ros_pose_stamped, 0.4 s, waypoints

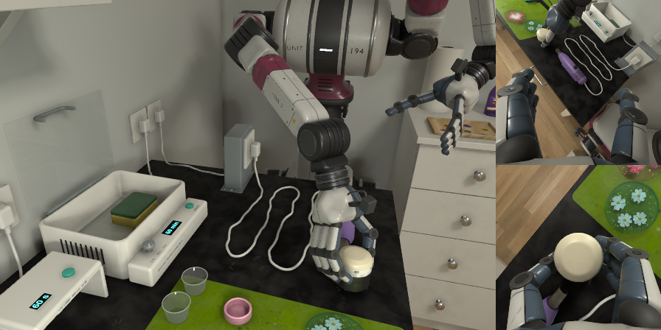R 746 117 42, 34 33 -88, 69 -72 -1, 56, tips 0 -36 145, 23 32 146, 0 37 147, -23 32 146. L 450 232 220, 49 -63 -60, -68 -71 20, 126, tips 0 76 145, 23 -74 147, 0 -74 147, -23 -74 147. Camera 1312 72 496, -87 -23 -43, -26 97 1
right_pose: {position: {x: 0.7461, y: 0.1166, z: 0.0423}, orientation: {x: -0.900, y: -0.361, z: -0.225, w: 0.094}}
right_gripper: {position: 0.0558}
right_thumb: {thumb_x: 0.0000, thumb_y: -0.0362, thumb_z: 0.1447}
right_index: {index_x: 0.0230, index_y: 0.0319, index_z: 0.1462}
right_middle: {middle_x: 0.0000, middle_y: 0.0373, middle_z: 0.1467}
right_ring: {ring_x: -0.0230, ring_y: 0.0317, ring_z: 0.1459}
left_pose: {position: {x: 0.4502, y: 0.2317, z: 0.2197}, orientation: {x: 0.846, y: -0.292, z: 0.373, w: 0.245}}
left_gripper: {position: 0.1261}
left_thumb: {thumb_x: 0.0000, thumb_y: 0.0757, thumb_z: 0.1449}
left_index: {index_x: 0.0230, index_y: -0.0741, index_z: 0.1465}
left_middle: {middle_x: 0.0000, middle_y: -0.0741, middle_z: 0.1465}
left_ring: {ring_x: -0.0230, ring_y: -0.0741, ring_z: 0.1465}

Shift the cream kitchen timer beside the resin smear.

right_pose: {position: {x: 0.7458, y: 0.1167, z: 0.0314}, orientation: {x: -0.900, y: -0.360, z: -0.225, w: 0.093}}
right_gripper: {position: 0.0410}
right_thumb: {thumb_x: 0.0000, thumb_y: -0.0201, thumb_z: 0.1415}
right_index: {index_x: 0.0230, index_y: 0.0244, index_z: 0.1451}
right_middle: {middle_x: 0.0000, middle_y: 0.0232, middle_z: 0.1448}
right_ring: {ring_x: -0.0230, ring_y: 0.0254, ring_z: 0.1448}
left_pose: {position: {x: 0.4501, y: 0.2317, z: 0.2197}, orientation: {x: 0.846, y: -0.291, z: 0.373, w: 0.246}}
